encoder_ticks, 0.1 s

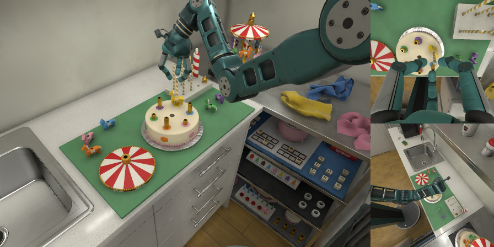R joints 21 40 88 44 -110 117, 573 -113 215, 8 -2 -100, -46 -89 -2, 27, tips 0 -21 153, 20 11 153, -19 11 153. Torso joints 830. Base. Camera 30 408 654, 51 -55 -66, -71 -70 2
2289,2499,3045,2546,791,3376,27,0,-21,153,20,11,153,-19,11,153,830,0,0,2048

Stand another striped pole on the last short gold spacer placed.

2298,2529,3052,2534,800,3447,21,0,-19,152,17,9,152,-15,9,151,829,0,0,2048
